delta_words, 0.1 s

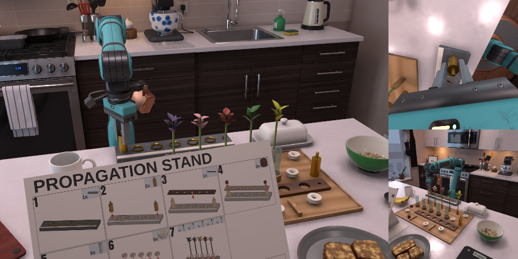R -220 515 1053, 0 100 0, -66 0 75, 28. Camera 582, 0 42 91, 100 1 0

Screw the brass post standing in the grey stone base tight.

R right 1 ccw 9 close 8
